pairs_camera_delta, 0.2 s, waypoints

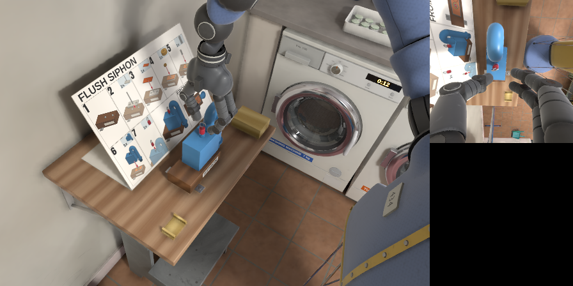R -22 -60 877, -8 66 75, 83 46 -32, 33, tips 0 -28 177, 15 28 178, -15 27 178. Camera 828, 8 -66 -75

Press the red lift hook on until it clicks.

position x=-9 y=-3 z=+8 rotation rx=+0.1 ry=-0.1 rz=+0.1 grip=-3 thumb thumb_x=+0 thumb_y=+1 thumb_z=+0 index index_x=+0 index_y=-1 index_z=+0 middle middle_x=+0 middle_y=-1 middle_z=+0
